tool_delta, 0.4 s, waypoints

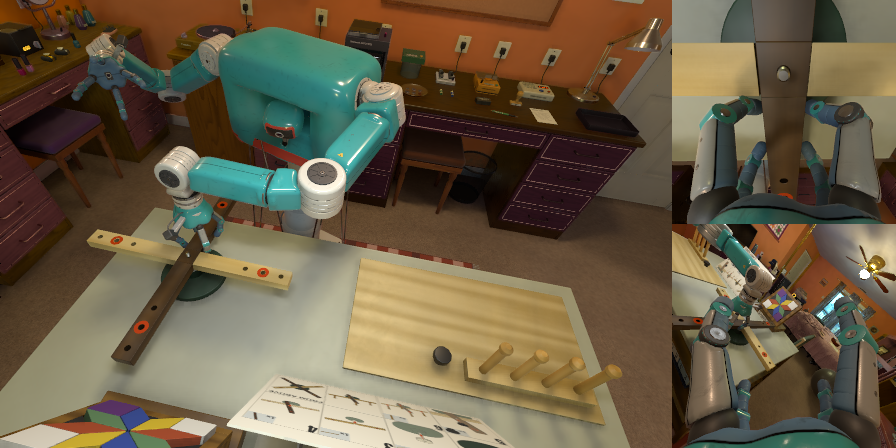R -518 396 785, 43 7 -90, -90 8 -43, 126, tips 0 -73 123, 72 0 123, 0 72 123, -72 0 123. L -282 638 535, 0 100 -1, -83 0 -55, 61, tips 0 37 122, 37 0 123, 0 -37 123, -37 0 123. Base. Camera 1510, 6 72 69, 100 -8 0

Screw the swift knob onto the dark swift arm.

R500500500 L511493462500500497492t500496501i495500500m500505500r504500501
